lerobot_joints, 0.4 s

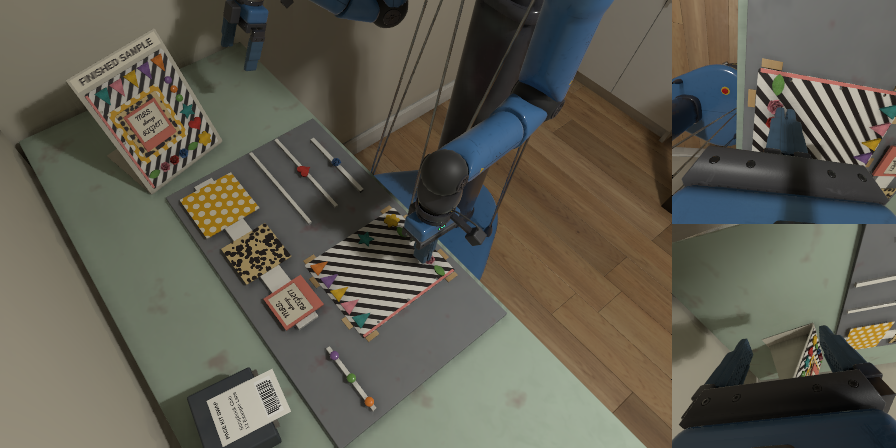R joints 25 -9 135 10 -106 -21, 397 -326 953, 37 0 -93, 0 100 0, 94. L joints 10 -15 121 -4 -100 -101, 352 278 838, 9 9 -99, 100 0 9, 2. Torso joints 703. Base. Camera 768 560 1692, -32 -43 -84, -81 59 0
{"right_j1.pos": 25.3, "right_j2.pos": -9.0, "right_j3.pos": 135.1, "right_j4.pos": 9.6, "right_j5.pos": -105.9, "right_j6.pos": -21.1, "right_grip.pos": 100, "left_j1.pos": 9.7, "left_j2.pos": -15.3, "left_j3.pos": 121.4, "left_j4.pos": -4.2, "left_j5.pos": -99.9, "left_j6.pos": -100.6, "left_grip.pos": 3, "t1.pos": 703.3, "forward.pos": 0.0, "left.pos": 0.0, "turn_left.pos": 0.0}

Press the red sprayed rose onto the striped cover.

{"right_j1.pos": 25.3, "right_j2.pos": -9.0, "right_j3.pos": 135.2, "right_j4.pos": 9.6, "right_j5.pos": -105.9, "right_j6.pos": -21.2, "right_grip.pos": 100, "left_j1.pos": 9.8, "left_j2.pos": -15.3, "left_j3.pos": 121.9, "left_j4.pos": -4.2, "left_j5.pos": -100.5, "left_j6.pos": -100.7, "left_grip.pos": 7, "t1.pos": 703.2, "forward.pos": 0.1, "left.pos": 0.1, "turn_left.pos": 0.0}
